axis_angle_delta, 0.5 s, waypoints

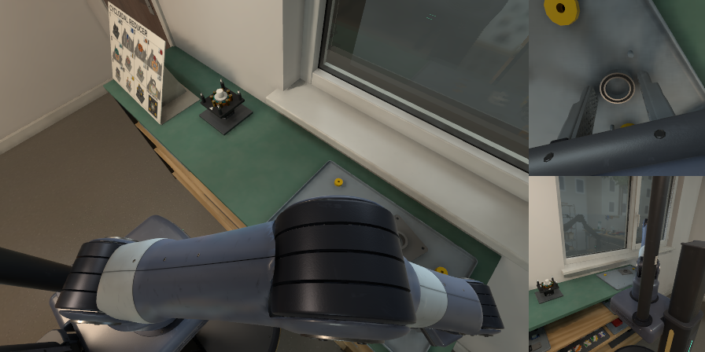R 419 -416 20, 0 0 -100, -38 -92 0, 47. Base. Camera 207 -234 691, 32 40 -86, 70 -71 -7

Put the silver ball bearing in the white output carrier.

position: 0.0 0.0 0.1; gripper: 0.0
